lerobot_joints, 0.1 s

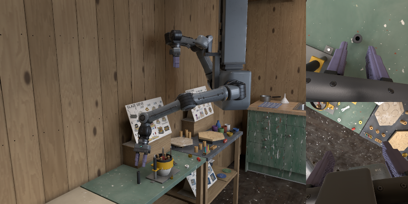R joints 157 -1 -141 69 80 104 -64, 392 5 693, 0 0 -100, 0 -100 0, 94. L joints 85 16 -121 45 -66 -6 11, 661 334 112, 18 39 -90, 91 -41 0, 37. Torso joints 756. Base. Camera 632 1813 774, -4 -98 -18, -100 4 -2
{"right_j1.pos": 157.2, "right_j2.pos": -0.6, "right_j3.pos": -141.3, "right_j4.pos": 69.1, "right_j5.pos": 80.1, "right_j6.pos": 103.8, "right_j7.pos": -63.6, "right_grip.pos": 100, "left_j1.pos": 84.8, "left_j2.pos": 16.3, "left_j3.pos": -121.5, "left_j4.pos": 45.5, "left_j5.pos": -66.4, "left_j6.pos": -6.4, "left_j7.pos": 10.7, "left_grip.pos": 39, "t1.pos": 755.7, "forward.pos": 0.0, "left.pos": 0.0, "turn_left.pos": 0.0}

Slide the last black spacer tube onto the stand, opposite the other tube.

{"right_j1.pos": 157.2, "right_j2.pos": -0.6, "right_j3.pos": -141.3, "right_j4.pos": 69.1, "right_j5.pos": 80.0, "right_j6.pos": 103.8, "right_j7.pos": -63.6, "right_grip.pos": 100, "left_j1.pos": 84.3, "left_j2.pos": 16.0, "left_j3.pos": -121.6, "left_j4.pos": 44.6, "left_j5.pos": -66.0, "left_j6.pos": -6.2, "left_j7.pos": 10.3, "left_grip.pos": 39, "t1.pos": 755.5, "forward.pos": -0.1, "left.pos": 0.1, "turn_left.pos": 0.0}
